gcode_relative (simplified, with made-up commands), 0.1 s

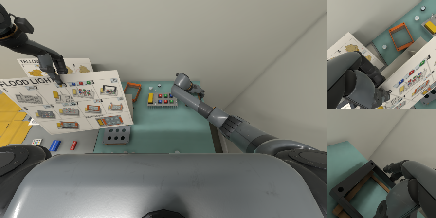R 580 -212 31, 0 -4 -100, 20 -98 4, 96, tips 22 -13 122, 31 123 115, 6 109 122, -18 105 119. L 404 384 378, -50 -2 -86, -86 -4 51, 0, tips 17 -37 123, 24 -51 124, 6 -50 125, -14 -42 56. Base. Head 0 62. Camera 115 0 688, 47 0 -88, 0 -100 0

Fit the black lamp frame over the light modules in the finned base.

T1 G91 G1 X-0.8 Y6.0 Z18.6 A0.3 B0.0 C6.8 S95.8
